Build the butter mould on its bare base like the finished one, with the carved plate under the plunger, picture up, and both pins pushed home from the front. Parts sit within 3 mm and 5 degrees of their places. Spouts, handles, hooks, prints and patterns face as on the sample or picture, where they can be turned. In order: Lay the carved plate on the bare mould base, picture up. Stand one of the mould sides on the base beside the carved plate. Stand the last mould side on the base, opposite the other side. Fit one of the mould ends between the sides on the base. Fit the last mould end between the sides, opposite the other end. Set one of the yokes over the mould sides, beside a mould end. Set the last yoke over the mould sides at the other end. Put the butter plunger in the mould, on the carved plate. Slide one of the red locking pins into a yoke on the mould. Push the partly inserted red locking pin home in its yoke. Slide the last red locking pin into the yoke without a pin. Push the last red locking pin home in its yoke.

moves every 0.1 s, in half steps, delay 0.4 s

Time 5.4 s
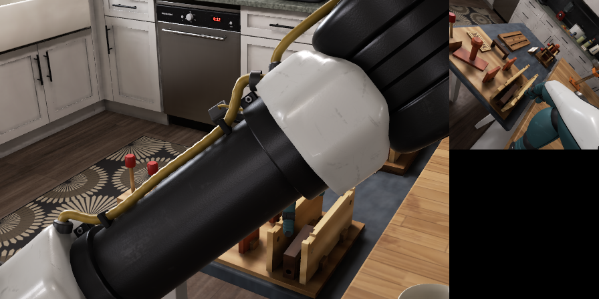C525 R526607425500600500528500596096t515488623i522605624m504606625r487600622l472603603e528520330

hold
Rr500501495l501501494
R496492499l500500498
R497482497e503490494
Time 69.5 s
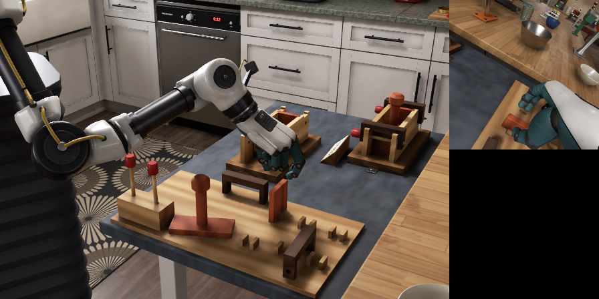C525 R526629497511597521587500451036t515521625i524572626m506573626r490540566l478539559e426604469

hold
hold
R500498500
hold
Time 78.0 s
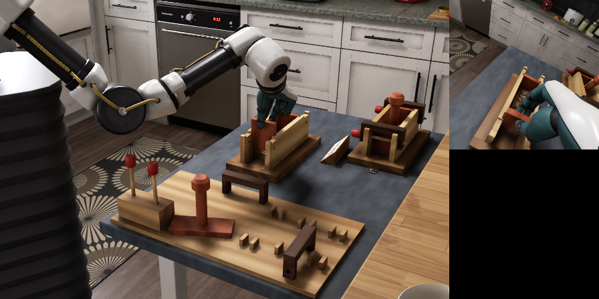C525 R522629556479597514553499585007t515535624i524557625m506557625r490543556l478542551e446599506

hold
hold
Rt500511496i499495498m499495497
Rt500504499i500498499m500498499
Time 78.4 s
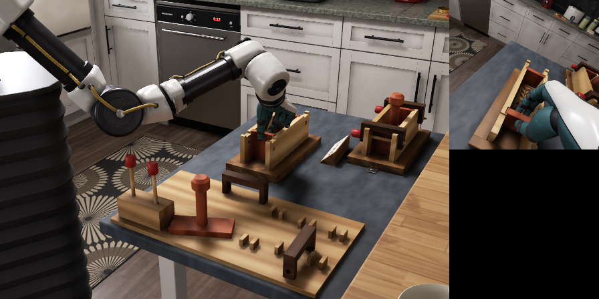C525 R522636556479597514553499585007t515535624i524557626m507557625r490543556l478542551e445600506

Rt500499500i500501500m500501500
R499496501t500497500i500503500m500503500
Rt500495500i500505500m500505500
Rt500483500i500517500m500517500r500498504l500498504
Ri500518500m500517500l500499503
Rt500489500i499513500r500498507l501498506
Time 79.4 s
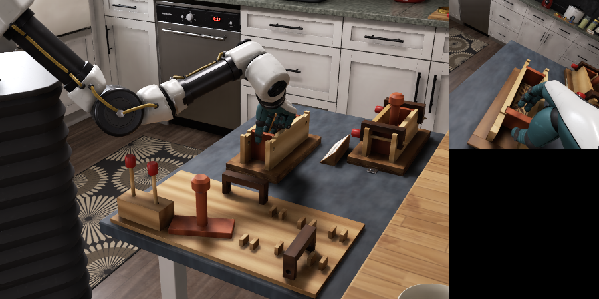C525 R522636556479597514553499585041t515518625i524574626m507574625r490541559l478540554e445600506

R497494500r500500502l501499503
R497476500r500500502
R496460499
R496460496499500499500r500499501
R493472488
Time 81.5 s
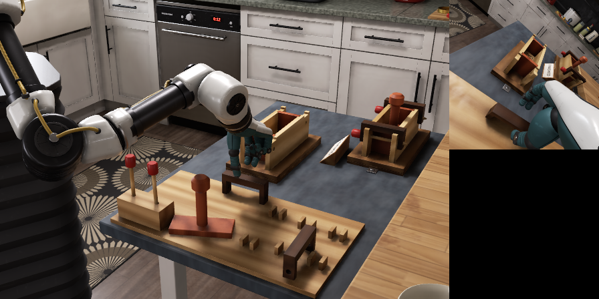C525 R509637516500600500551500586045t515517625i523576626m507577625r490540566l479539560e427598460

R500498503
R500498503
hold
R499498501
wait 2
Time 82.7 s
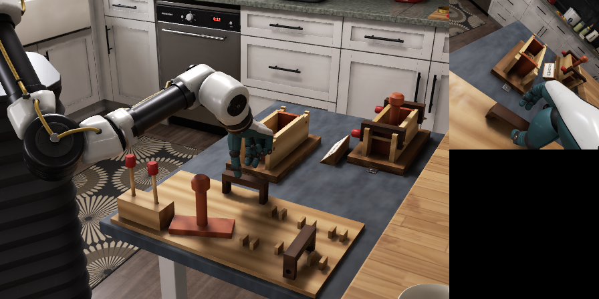C525 R509637516500600500551500586040t515519625i523574626m506575625r490540566l479539560e428598460

R499504501t500505500i500494500m500495500
Rt500505500i500494500m500495500
Rt500505500i500494500m500495500
Rt500500499i500499499m500495500
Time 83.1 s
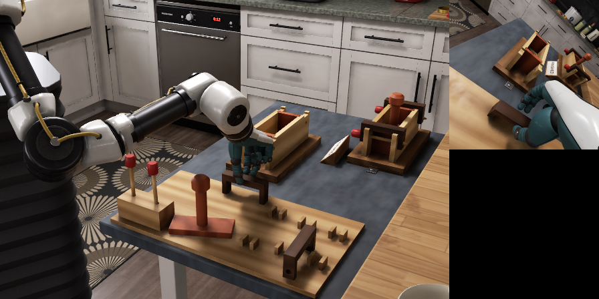C525 R510642516500600500551500586027t515525625i523566626m506568625r490540566l479539560e427600463

R499498501t500500499m500498500
Rt501509498i499495499m500498499
Rt501516496i499492498m500497498r500500497l500500498
Rt502519495i499490498m499495497l501500497
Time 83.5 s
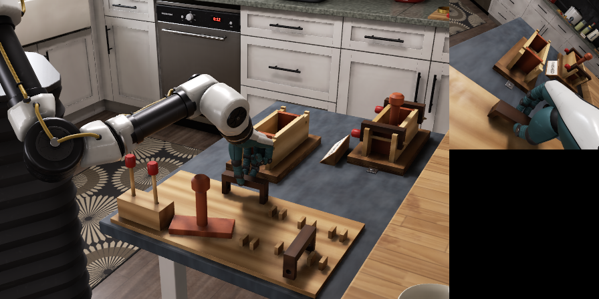C525 R509643516500600500551500586019t515528625i524562626m506563626r490540566l479539560e426600463

Rm499494497r500500497
Rt502516496r500500497l501501497
Rr500500497
R499494501r500500497l500500498
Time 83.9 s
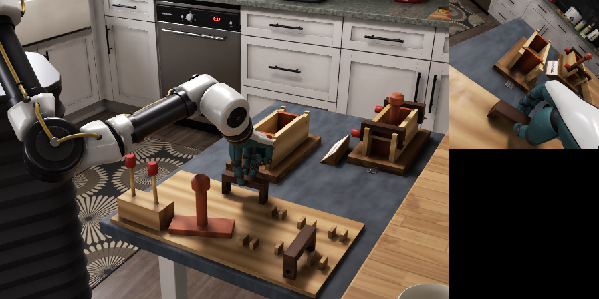C525 R510643516500600500551500586018t515529624i524561626m507562625r490540565l479539559e426600463

R499486501r500500497l500500498
R499468501
R499442501r500501497l500501498
R499420504
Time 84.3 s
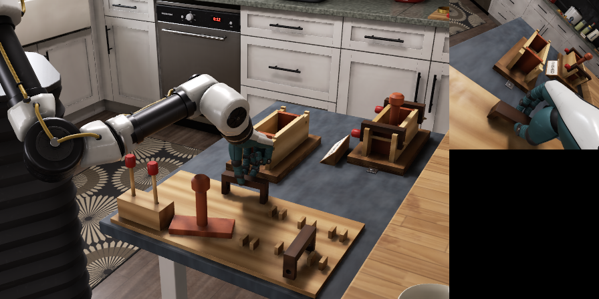C525 R509643516500600500551500586017t514529625i524561626m506562625r491540561l479540555e426600463

R500408508
R505412527r499501499l500501499
R512428549
R520452579
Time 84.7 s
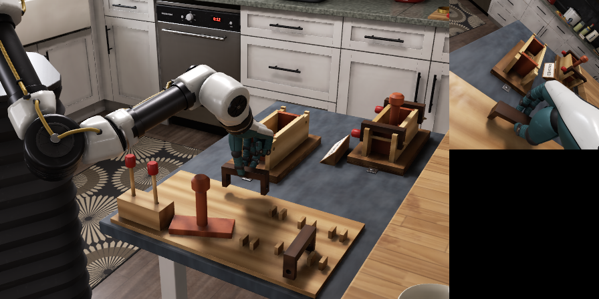C525 R510636516500600500551500586017t514529625i524561626m506562625r491540558l479540553e427598461

R528476602500502500500t503516495i498490496r500501499l500501499
R529490618
R528496619
R523496601
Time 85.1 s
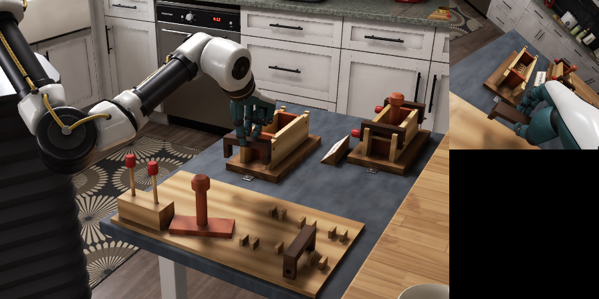C525 R511621522500600500551500586017t514529625i524561626m506562625r490541557l478541552e433595462

R515496574
R509498544
R503506520
R500508506
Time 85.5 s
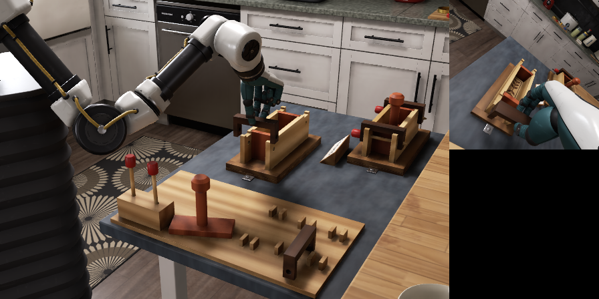C525 R517619544499600500551500586017t515529624i524561626m506562625r490542556l478542551e439604493

R497504503
hold
hold
hold
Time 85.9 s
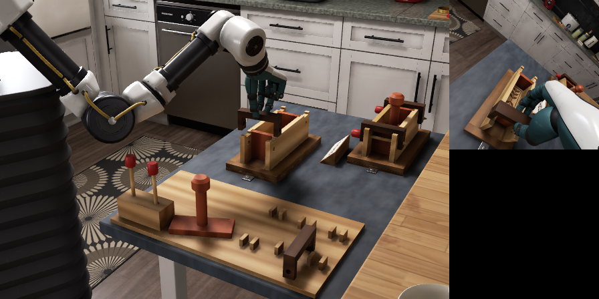C525 R519620552500600500551500586017t515529624i524561626m506562625r490542556l478542551e440603507

hold
R497496500500502500500
R499496499500504500500
R499498499503508503500
R497502500504510501500
R497506500
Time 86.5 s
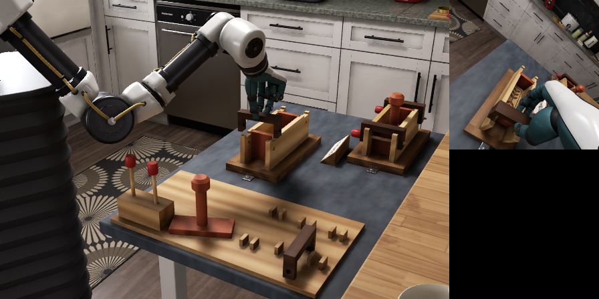C525 R519621552500600500551500586017t515529624i524561626m506562625r490542556l478542551e440603507

R496508502500502500500
R497508500
R497508500
R497508500
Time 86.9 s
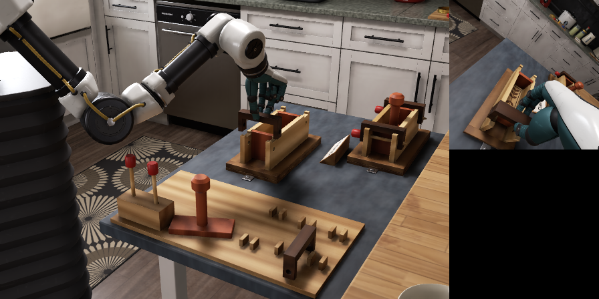C525 R519621552499600502555499583017t515529624i524561626m506562625r490542556l478542551e439604506

R497508500
R497508503
R497508503
R499508501
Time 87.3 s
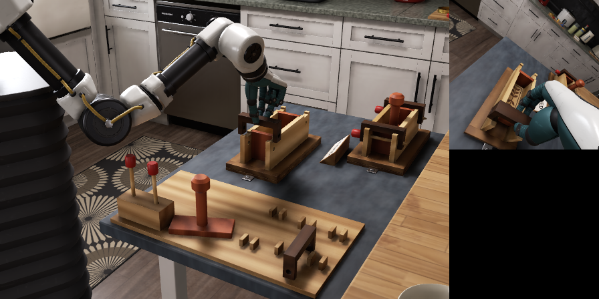C525 R519623552499600502556499583017t515529624i524561626m506562625r490542556l478542551e438604506

R497508500
R497508500
R497508500
R497508500
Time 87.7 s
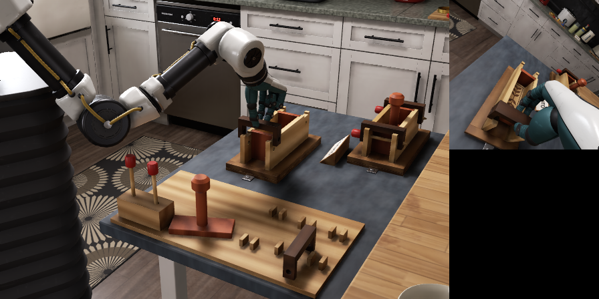C525 R519625552499600502556499583017t515529624i524561626m506562625r490542556l478542551e438605506

R496508502
R496508502
R499508501
R499508501
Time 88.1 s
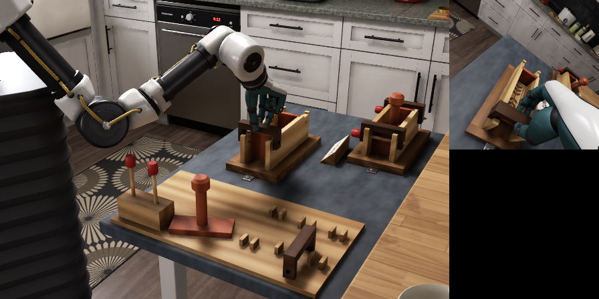C525 R519628552499600502556499583017t515529624i524561626m506562625r490542556l478542551e437605506

R497508500
R496508502
R497506500
hold
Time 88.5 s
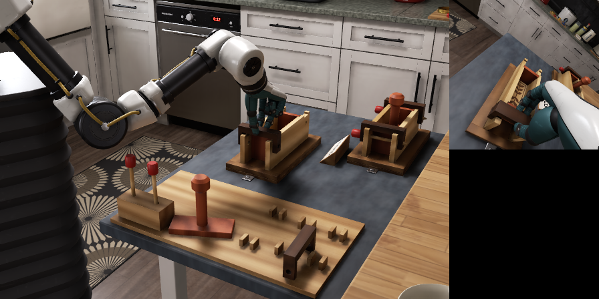C525 R519630552499600502556499583017t515529624i524561626m506562625r490542556l478542551e436606506

R497502500
hold
hold
R499496501500500500500
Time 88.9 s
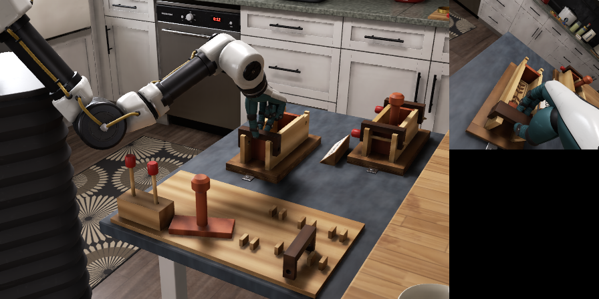C525 R519632552499600502556499583017t515529625i524560625m506562625r490542556l478542551e436606506

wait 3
R497498500t501510498i499494499m500497499r500501500
Rt500502500i500499500m500499500r500501500
R497500500t500498500i500502500m500502500r500499500
Rt500497500i500504500m500504500r500499500
Rt500493500i500511500m500509500r500499501l500499501
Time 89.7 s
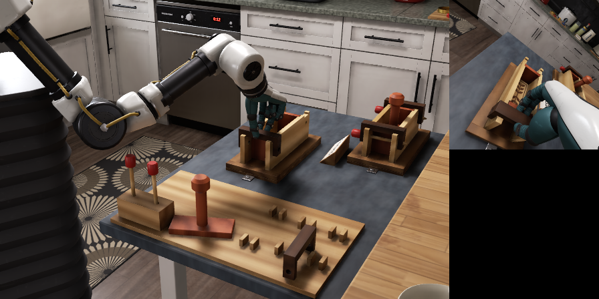C525 R519632552499600502556499583017t515529625i524560625m506562625r490542556l478542551e436606506

Rt501493499i500513500m500507500r500498503
Rt501497499i500513499r500499506l501498505
Ri500509500m500502501l500499504
R496492502i499500500m500503501r500500503l500500504
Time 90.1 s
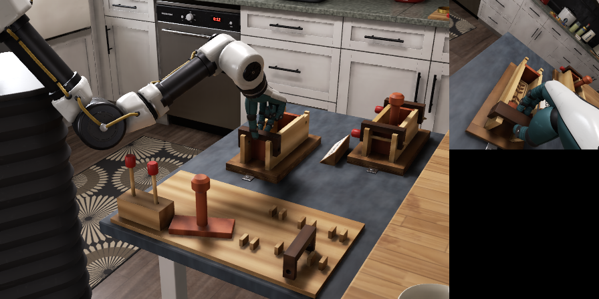C525 R519632552499600502556499583023t514526625i524562625m506565625r490542556l478542551e436606506

R496478502t500501500i500497500r500500502l500499504
R497460500i500496500r500500502l501499504
R499442501m501500500
R497442500m500499500r500500502
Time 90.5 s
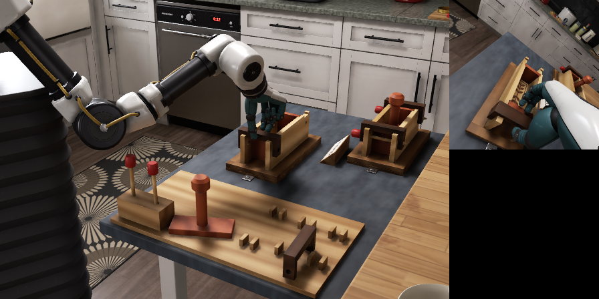C525 R519632552499600502556499583036t515521624i524576625m506569625r490540562l478540555e436606506

R497462500i500499500r500500502
hold
hold
hold
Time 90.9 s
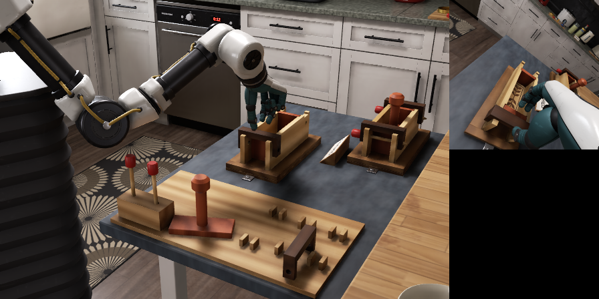C525 R519624552499600502556499583035t515522624i524572625m507572625r490540564l479539559e437605506

B501502500
B505510500
B511524499
B517537499
B522547498
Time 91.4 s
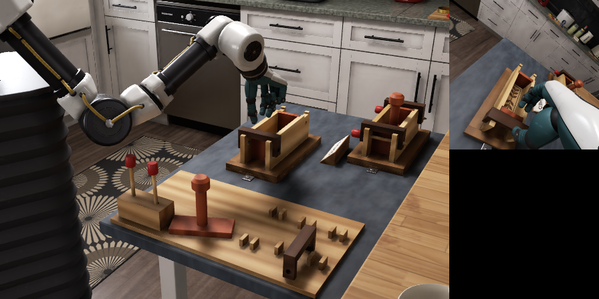C525 R519622552499600502556499583034t515522624i524571625m506571625r490540566l479539560e439604506

B525552498
B526554498
B524550499
B520543499
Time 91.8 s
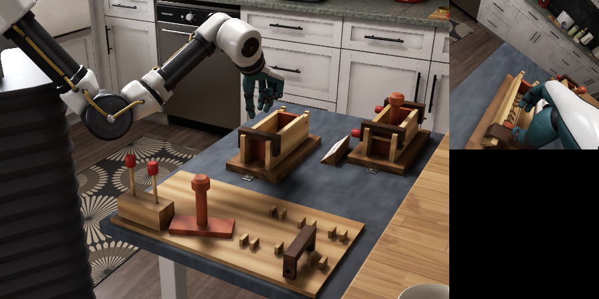C525 R518621563499600503556498583034t515522624i524571625m506571625r490540566l479539560e438604516

B514531499
B508518499
hold
hold
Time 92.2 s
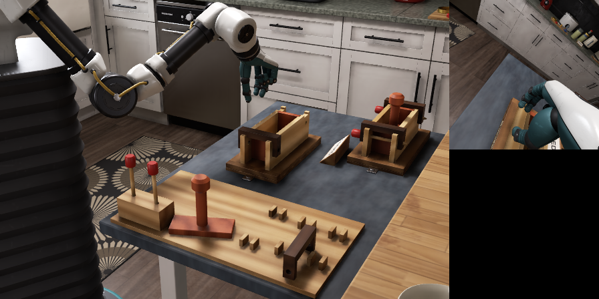C525 R517622588499600502557499582034t515522624i524571625m506571625r490540566l479539560e436604540

hold
hold
hold
hold
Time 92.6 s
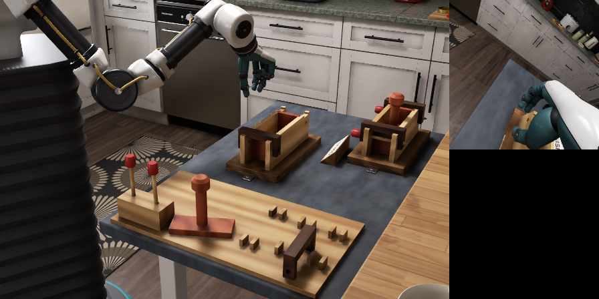C525 R516621594499600502557499582034t515522624i524571625m506571625r490540566l479539560e435604548

hold
hold
hold
hold
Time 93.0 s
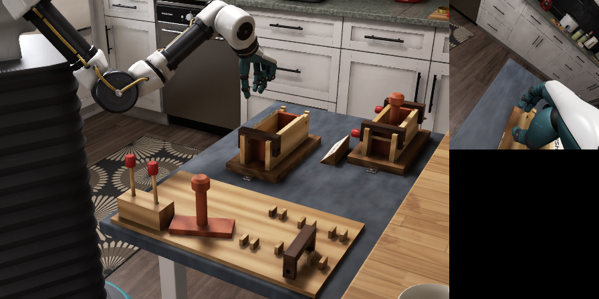C525 R516622594499600502557499582034t515522624i524571625m506571625r490540566l479539560e436604549

hold
R497496497500502500500t500495500i500506500m500506500
R500496486500506500500
R501494458500512500500
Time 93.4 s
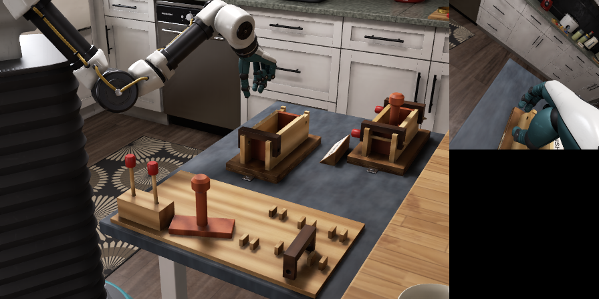C525 R516622594499600502557499582034t515522624i524571625m506571625r490540566l479539560e436604549

R505494428500522500500i500501500m500501500
R509494396499530499500
R510494378499538499500
R511494368499540499500
